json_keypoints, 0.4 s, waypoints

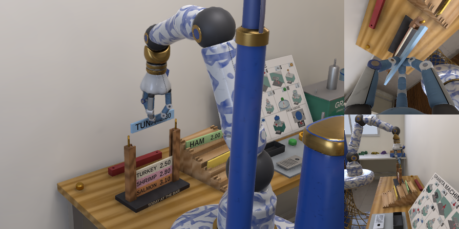R 488 -31 265, 6 0 -100, -99 -10 -6, 3, tips 0 -13 146, 6 5 144, -6 5 144. Base. Camera -671 797 865, 73 -56 -38, -61 -79 1
{"arm": {"points": [480.3, -30.9, 384.6, 499.0, -29.4, 265.5, 476.2, -31.7, 264.1], "thumb": [0.0, -12.7, 145.9], "index": [5.9, 5.1, 143.8], "middle": [-6.2, 5.0, 143.9]}, "base": [0.0, 0.0, 0.000]}

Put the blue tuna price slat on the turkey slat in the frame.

{"arm": {"points": [480.8, -32.7, 306.1, 497.2, -30.2, 186.8, 477.3, -32.0, 185.7], "thumb": [0.0, -0.7, 139.8], "index": [-3.9, -2.0, 136.9], "middle": [3.9, -1.8, 136.5]}}
